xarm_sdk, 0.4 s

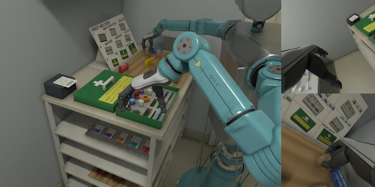R 504 -696 60, 0 0 -100, 85 -53 0, 28, tips 14 28 126, 23 69 126, 3 71 126. L 441 321 293, 0 0 -100, -100 0 0, 96, tips 15 12 123, 21 -106 124, 4 -106 125. Base. Camera 408 834 680, 7 -83 -55, -99 -11 4
right.set_servo_cartesian([503.7, -696.2, 60.3, -180.0, 0.2, 57.7])
right.set_gripper_position(244)
right.move_thumb(14.3, 27.6, 126.0)
right.move_index(23.0, 69.2, 126.1)
right.move_middle(2.9, 71.0, 125.9)
left.set_servo_cartesian([440.9, 320.6, 292.9, 180.0, 0.0, -90.0])
left.set_gripper_position(850)
left.move_thumb(15.2, 12.0, 123.1)
left.move_index(21.2, -105.7, 124.2)
left.move_middle(4.1, -106.2, 125.3)
base.move(0.0, 0.0, 0.0)

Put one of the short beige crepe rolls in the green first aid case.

right.set_servo_cartesian([503.4, -661.2, 114.7, -179.6, 0.0, 59.1])
right.set_gripper_position(115)
right.move_thumb(15.0, 39.3, 123.6)
right.move_index(21.9, 63.5, 125.6)
right.move_middle(3.5, 66.1, 125.0)
left.set_servo_cartesian([441.0, 320.8, 292.9, 180.0, 0.0, -90.0])
base.move(-0.1, 0.0, 0.0)
